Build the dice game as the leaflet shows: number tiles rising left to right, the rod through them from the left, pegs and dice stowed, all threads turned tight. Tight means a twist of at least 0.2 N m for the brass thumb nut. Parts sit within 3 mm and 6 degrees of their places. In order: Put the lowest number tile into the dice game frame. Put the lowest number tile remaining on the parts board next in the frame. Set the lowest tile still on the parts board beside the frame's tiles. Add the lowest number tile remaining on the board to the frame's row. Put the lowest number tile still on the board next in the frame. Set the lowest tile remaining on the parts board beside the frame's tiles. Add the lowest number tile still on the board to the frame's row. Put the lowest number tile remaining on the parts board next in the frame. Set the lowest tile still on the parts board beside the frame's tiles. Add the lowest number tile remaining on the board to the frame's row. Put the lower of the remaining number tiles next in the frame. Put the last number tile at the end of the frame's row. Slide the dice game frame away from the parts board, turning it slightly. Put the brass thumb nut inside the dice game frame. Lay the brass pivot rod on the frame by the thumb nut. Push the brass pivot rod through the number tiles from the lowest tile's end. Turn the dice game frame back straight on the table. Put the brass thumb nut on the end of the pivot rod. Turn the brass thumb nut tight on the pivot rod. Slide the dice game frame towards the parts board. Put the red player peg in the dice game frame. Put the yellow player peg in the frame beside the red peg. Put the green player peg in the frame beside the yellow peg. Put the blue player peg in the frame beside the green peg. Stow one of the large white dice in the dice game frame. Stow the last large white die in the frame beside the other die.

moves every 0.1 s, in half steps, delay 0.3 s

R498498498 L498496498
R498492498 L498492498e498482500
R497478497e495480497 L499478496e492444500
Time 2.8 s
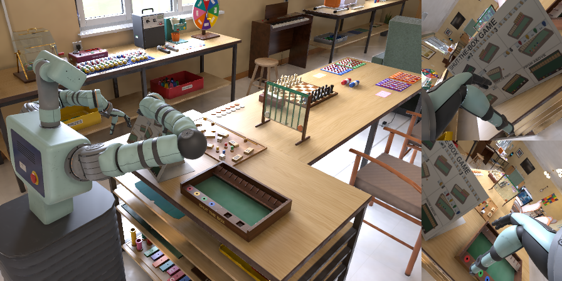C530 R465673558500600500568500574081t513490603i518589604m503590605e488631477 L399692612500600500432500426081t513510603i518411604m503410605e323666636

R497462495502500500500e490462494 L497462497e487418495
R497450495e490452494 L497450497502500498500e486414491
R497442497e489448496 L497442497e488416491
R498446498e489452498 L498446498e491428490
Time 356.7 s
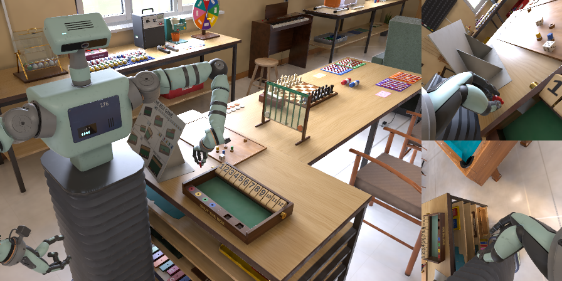C530 R408676416544527586532585458028t513511604i513567605m505537562e318639429 L491713572501600501572500431006t512470604i521451606m505453604e509619606

L484540467498490500500
L493532485498494500500
L497518497
hold
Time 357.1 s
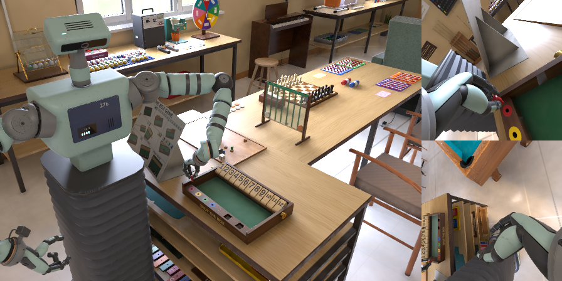C530 R408676416544527586532585458028t513511604i513567605m505537562e318639429 L483718554500600501583501444006t513471604i520451605m505453604e514630593

L498498502498500498500
hold
hold
L500498502500500502500
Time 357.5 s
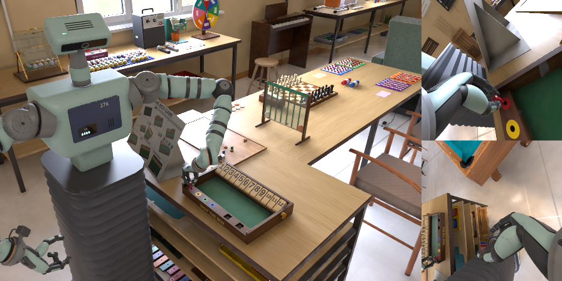C530 R408676416544527586532585458028t513511604i513567605m505537562e318639429 L482723552500600501584501447006t513471604i520452605m505453604e514634591

L504502501503500505500
L508504500506500509500e503504479
L504504501506500507500
L500504502
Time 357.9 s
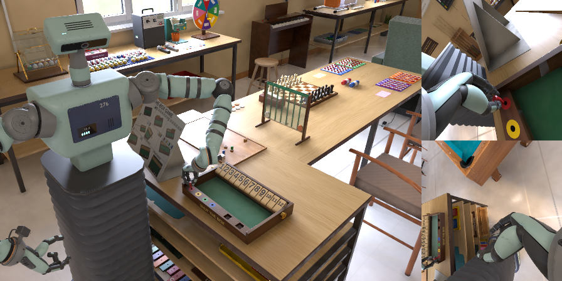C530 R408676416544527586532585458028t513511604i513567605m505537562e318639429 L482723552500600500584500446006t513471604i520452605m505453604e514633591

L500506502
L498508502
L498508502
L498510500
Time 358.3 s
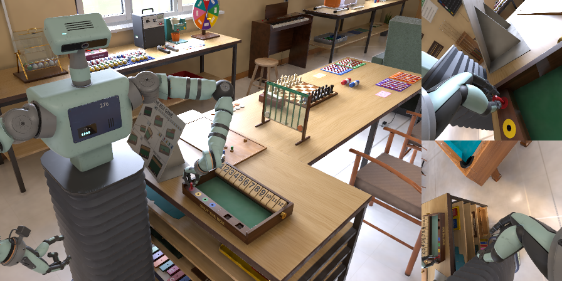C530 R408676416544527586532585458028t513511604i513567605m505537562e318639429 L483724552495600504584506447006t513471604i520452605m505453604e514634588

L500508500
hold
hold
L498496502t502493499i498506498m500501500
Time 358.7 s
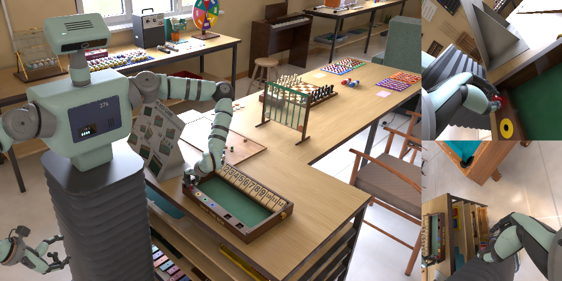C530 R408676416544527586532585458028t513511604i513567605m505537562e318639429 L483727552495600504584506447006t513471604i520451605m505453604e514636587

Lt501498500i499502500
L500494502t500501500i500499500m500499500
Li500499500
Lt500502499i500498499m500498499
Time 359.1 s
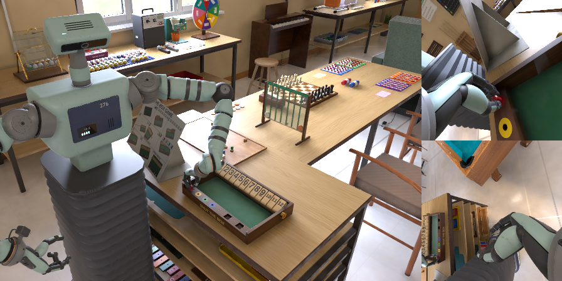C530 R408676416544527586532585458028t513511604i513567605m505537562e318639429 L483727552495600504584506447006t513471604i520451605m505453605e514636587

L498496502t500502500i500498500m500497500
L498494500t500506500i500493500m500491500
L498492500t500506501i500493500m500491501
L500480502
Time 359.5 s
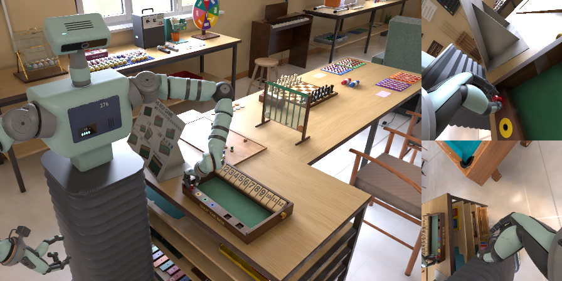C530 R408676416544527586532585458028t513511604i513567605m505537562e318639429 L483727552495600504584506447010t513473604i520449605m505452604e514636587

L501464506500504500500
L509446529500512500500
L517436556498520500500t500501500
L526454586498528500500
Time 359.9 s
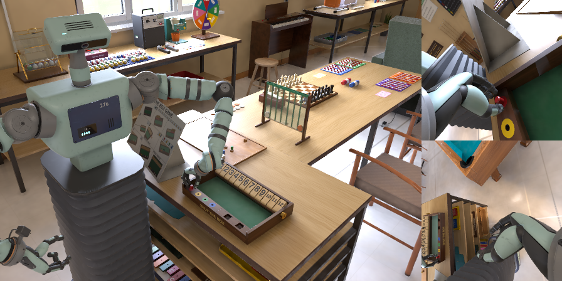C530 R408676416544527586532585458028t513511604i513567605m505537562e318639429 L484724552495600504584506447023t513478604i520442605m505443605e514634588

L531480610498532500500
L536494619500536500500
L536498619500540498500
L536500619500542498500
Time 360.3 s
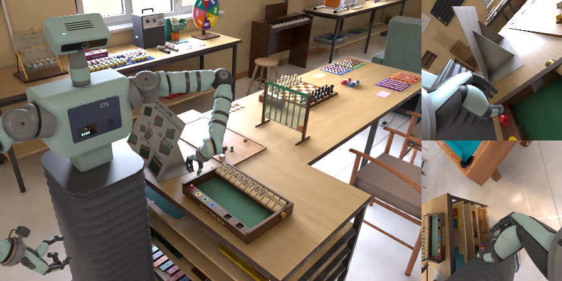C530 R408676416544527586532585458028t513511604i513567605m505537562e318639429 L487713563496600503576505435025t513480605i520442605m505442605e512623598

L536504619500544498500
L536506621500544498500
L536508621500542498500
L536510621500542498500
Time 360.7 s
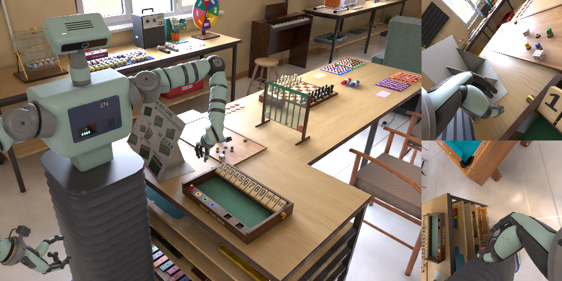C530 R408676416544527586532585458028t513511604i513567605m505537562e318639429 L495713589497600501554503416025t513480605i520442605m505442605e505615613

L536510619500540498500
L535512615499536496500
L533516609499532496500
L526528588502526498500
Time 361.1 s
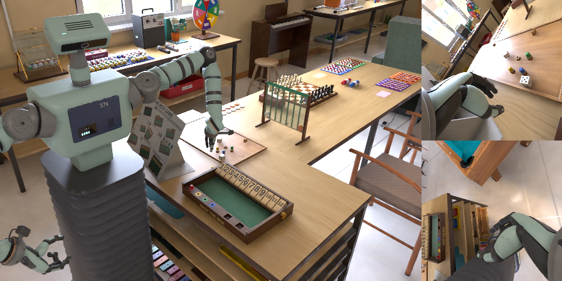C530 R408676416544527586532585458028t513511604i513567605m505537562e318639429 L503715614498600500525501403025t513480605i520442605m505442605e496609624

L517538566502520498500
L508538535500512498500
L503532512
L499518504502502500500
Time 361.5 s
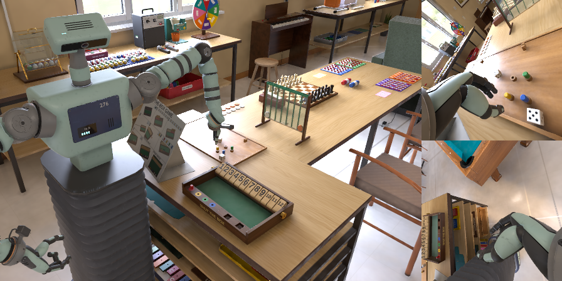C530 R408676416544527586532585457028t513511604i513567605m505537562e318639429 L510720637499600500502500400025t513480605i520442605m505442605e493607627

L498504502
hold
hold
L498506500
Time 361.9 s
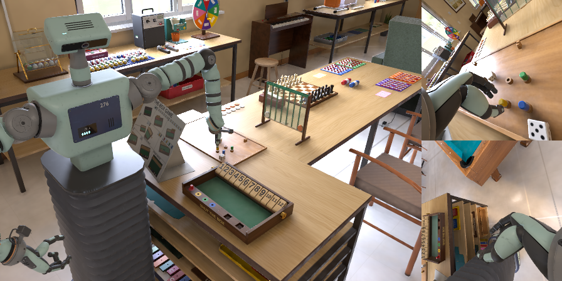C530 R408676416544527586532585458028t513511604i513567605m505537562e318639429 L512728641500600500496500400025t513480605i520442605m505442605e496613625

L498516500
L498520500
L500518500
L498510500
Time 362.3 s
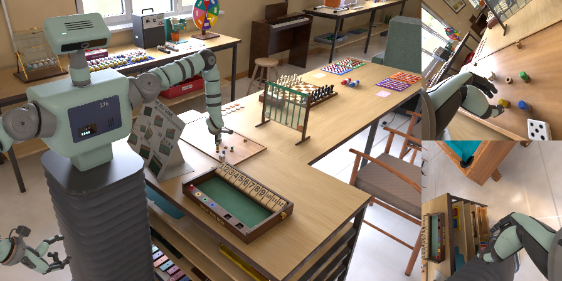C530 R408676416544527586532585457028t513511604i513567605m505537562e318639429 L512728641500600500496500400025t513480605i520442605m505442605e497614624

hold
L498496502
hold
Lt500497500i500502500m500503500
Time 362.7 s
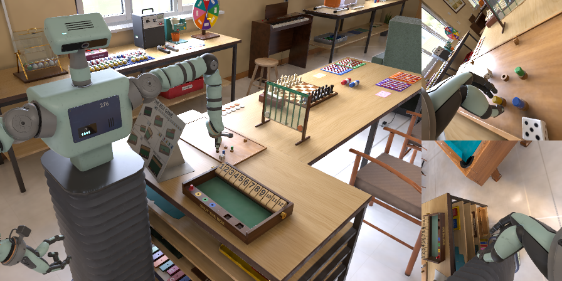C530 R408676416544527586532585458028t513511604i513567605m505537562e318639429 L512733641500600500496500400025t513480605i520442605m505442605e499617623

Lt500495500i500508500m500508500
Lt500495500i500510500m500505500
Lt500495500i500505500m500505500
Lt500496500i500504500m500504500
Lt500496500
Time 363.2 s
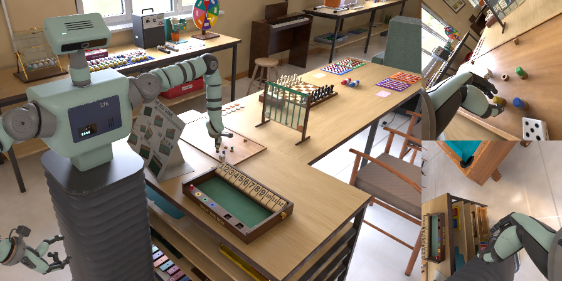C530 R408676416544527586532585458028t513511604i513567605m505537562e318639429 L512733641500600500496500400020t513477605i520444605m505445605e499617623

Lt500498499m500501499
Lt500494498i499503499m500502499
Lt501490497i499505498m500504498
Li499506498
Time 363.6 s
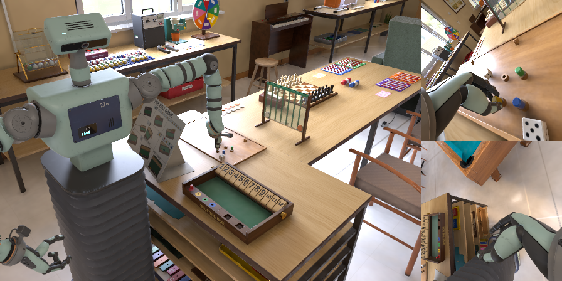C530 R408676416544527586532585458028t513511604i513567605m505537562e318639429 L512732641500600500496500400009t513473605i520451606m505451605e499617623

L498494500t501491497m500504498
L498476500t501491497i499506498
L497454497500498498500
L491436471498490498500
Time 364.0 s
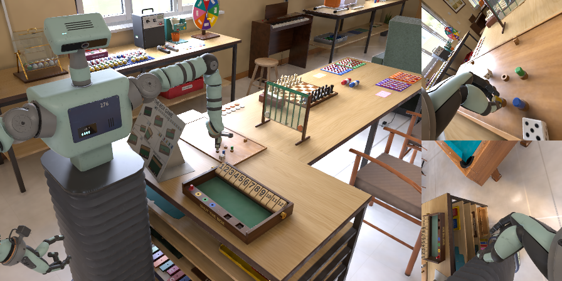C530 R408676416544527586532585458028t513511604i513567605m505537562e318639429 L512732641500600500496500400007t513471604i520451605m505452605e499617623

L485428442498480500500
L477446409500472502500
L474470387500468502500
L474482377500464500500
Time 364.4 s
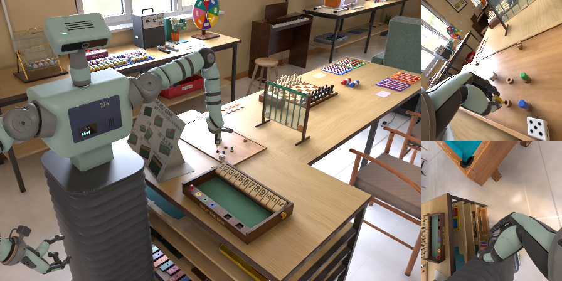C530 R408676416544527586532585457028t513511604i513567605m505537562e318639429 L511724638501600500499500400006t513470604i521451605m505452604e494610626

L473486375500460500500
L471488375498460502500
L471488375498458502500e545526447
L471490373498458500500
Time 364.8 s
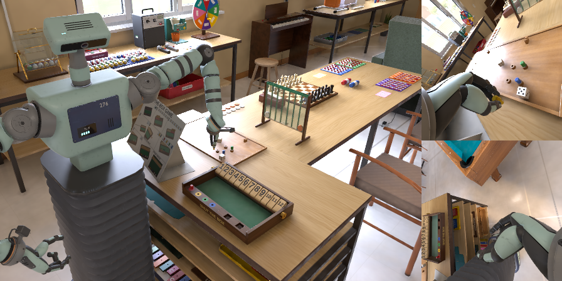C530 R408676416544527586532585458028t513511604i513567605m505537562e318639429 L506715615501600500523500403006t512470604i521451605m505452604e495609624

L471492375498458500500
L471494375498458502500
L471496375498460502500
L470500378498464500500t502492498i498507498
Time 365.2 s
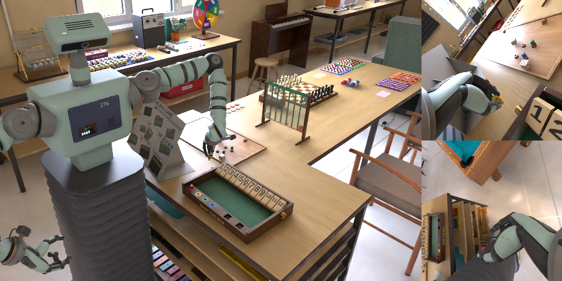C530 R408676416544527586532585457028t513511604i513567605m505537562e318639429 L501713588501600500552500414006t512470604i521451605m505452604e505615613

L471506382498466500500
L476522403498472500500
L481536428498480500500
L489540460498488500500
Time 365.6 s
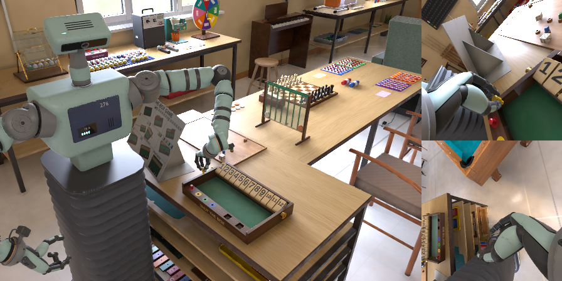C530 R408676416544527586532585458028t513511604i513567605m505537562e318639429 L495713561501600501574500433006t512470604i521452605m505452604e512623598

L496536482498494500500
L497520497
hold
hold
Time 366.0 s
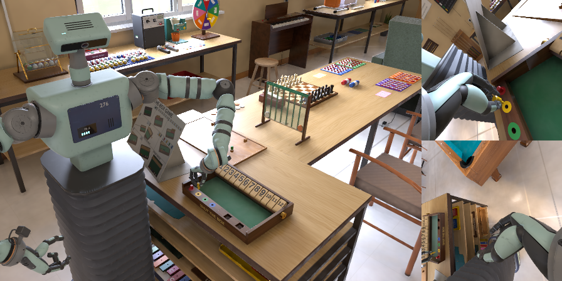C530 R408676416544527586532585458028t513511604i513567605m505537562e318639429 L491720544500600501584500446006t513471604i520452606m505452604e515633586

hold
L500500500502500500500
L500502498509500502500t503492497m500502499
L498504498511500504500
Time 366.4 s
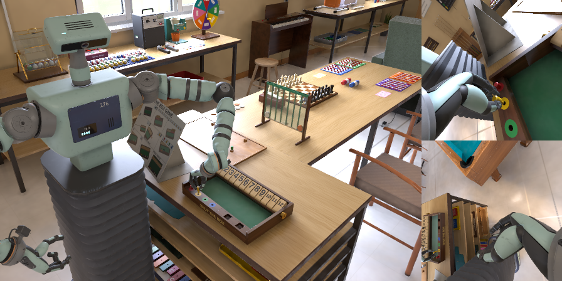C530 R408676416544527586532585458028t513511604i513567605m505537562e318639429 L491723544500600500584500446006t513471604i520452606m505452604e514635585

L500504500
L500506502
L499508504
L499508504
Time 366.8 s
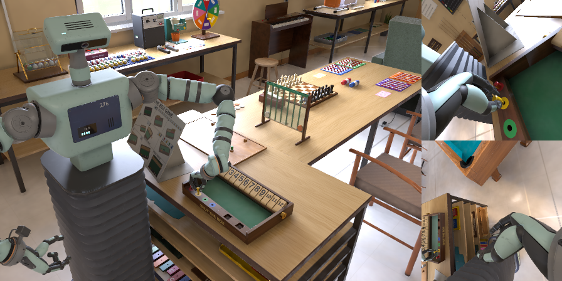C530 R408676416544527586532585458028t513511604i513567605m505537562e318639429 L491724543498600506584505446006t513471604i520452606m505452604e515637582

L498510502
L500512502
Lt500491498i498508497m500502500
hold
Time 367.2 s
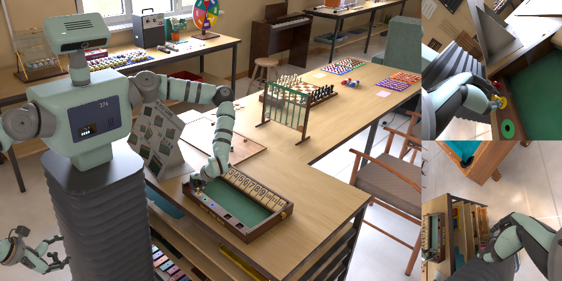C530 R407676416544527586532585458028t513511604i513567605m505537562e318639429 L491725543499600506584504446006t514471604i521452606m505452604e514638582

L498500500
hold
Lt501494498i498506498m500502499
L498492502t501495498i499505498
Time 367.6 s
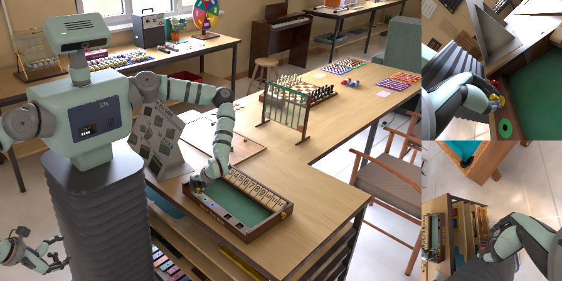C530 R408676416544527586532585458028t513511604i513567605m505537562e318639429 L491727543499600506584505446006t513471604i520452606m505452605e514639581

L498488502m500501499
L500486502m500501500
L500488502t501492498
Li498505498m500502500
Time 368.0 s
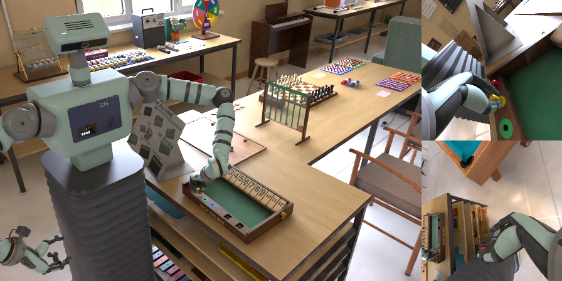C530 R408676416544527586532585458028t513511604i513567605m505537562e318639429 L491726543499600506584504446007t513471604i520452605m505452605e514639581

Lt501492498i498506498m500503499
hold
hold
Lt501494498i499505498m500501499
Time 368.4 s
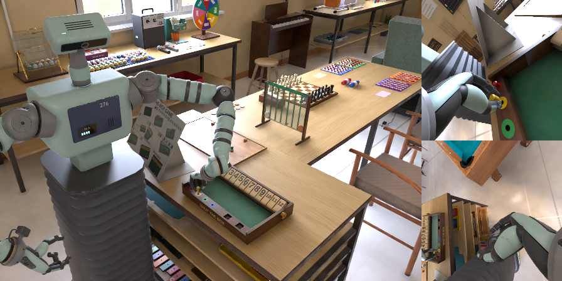C530 R408676416544527586532585458028t513511604i513567605m505537562e318639429 L491725543499600506584504446006t513471604i520452605m505452605e514637582

L498500502500500502500t501495498
L498504502
L498506502t501494498
L500504502
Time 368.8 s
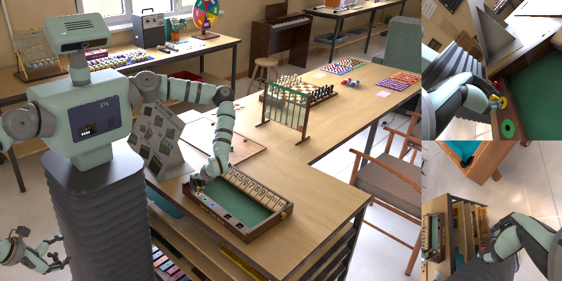C530 R408676416544527586532585458028t513511604i513567605m505537562e318639429 L491725543498600506584505446007t513471604i520452605m505452605e514637582

L500506502
L498506502
L498506502
L498506502t501493498
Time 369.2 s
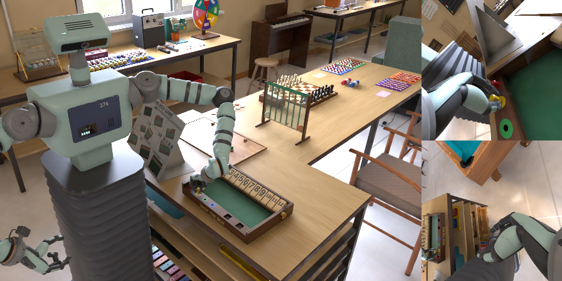C530 R408676416544527586532585458028t513511604i513567605m505537562e318639429 L491726543498600506584505447007t513472604i520452605m505452605e514638581

hold
L500498500
hold
hold
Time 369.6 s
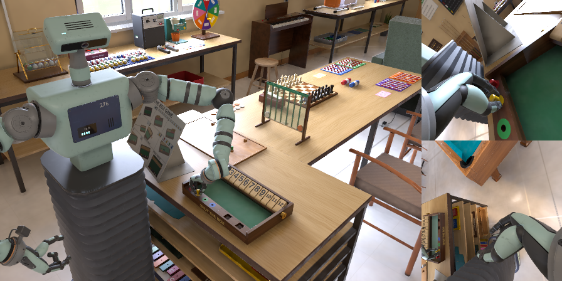C530 R408676416544527586532585458028t513511604i513567605m505537562e318639429 L491728544498600506584506446007t513471604i520452605m505452605e514640581

L500496502t500497499i499503499
Lt500501500i500501500m500501500
L498494502i500499500m500499500
Lt500502500i500498500m500498500
